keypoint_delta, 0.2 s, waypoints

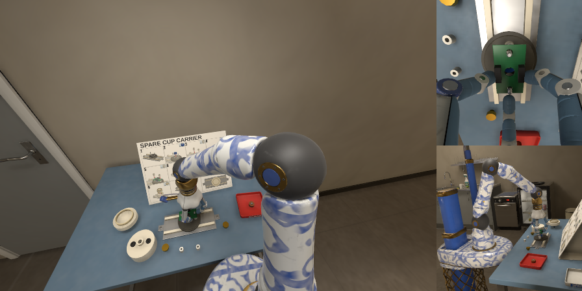R -106 598 340, -1 100 1, 33 -1 94, 37, tips 0 -28 147, 26 15 147, -19 11 145. Base. Camera 679, 0 60 80, 100 0 0

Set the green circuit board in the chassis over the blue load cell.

R500505500505500514495501486t500505498i496494498m500500500 B500500500
